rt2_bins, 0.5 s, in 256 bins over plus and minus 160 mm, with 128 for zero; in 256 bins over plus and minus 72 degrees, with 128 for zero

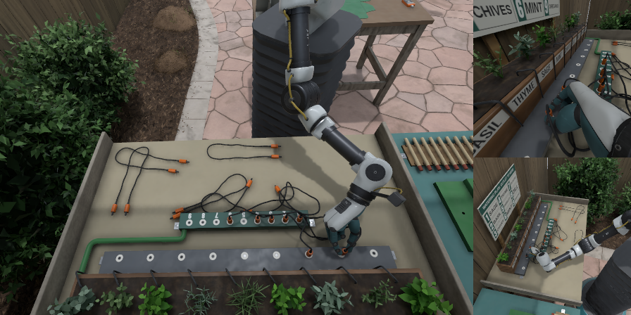R 477 -590 63, 52 -39 -76, -62 -78 -2, 3, tips 15 34 124, 16 59 126, 6 45 64, -10 42 57, -22 42 52. Base. Camera 382 -882 758, -39 41 -83, 77 64 -4

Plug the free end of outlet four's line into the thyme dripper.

0 128 128 124 128 128 128 255 128 131 127 129 125 127 128 128 127 128 128 128 128 128 128 128 128 128
